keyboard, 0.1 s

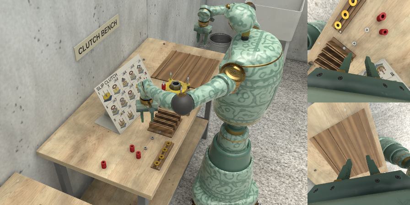R 317 1057 1946, 0 100 0, 81 0 -58, 43. L -41 1143 1263, 0 100 0, -100 0 -9, 39. Base. Camera 1273, 0 63 78, 100 1 0

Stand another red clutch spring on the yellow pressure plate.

L> a7 f8 s22
